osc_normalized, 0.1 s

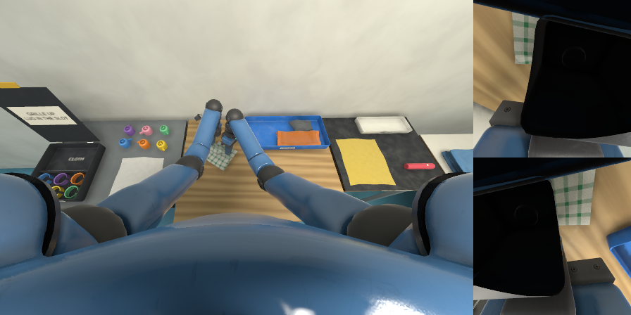R 512 45 873, -26 17 -95, 80 -51 -31, 3. L 574 140 873, -23 17 -96, -81 52 28, 2. Base. Head 0 63. Camera 94 0 1627, 45 0 -89, 0 -100 0

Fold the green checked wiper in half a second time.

[0.060, -0.037, -0.076, 0.030, 0.033, -0.001, 1.00, 0.060, -0.042, -0.073, 0.026, -0.027, 0.002, 1.00, 0.000, 0.000, 0.000, 0.000, 0.000]
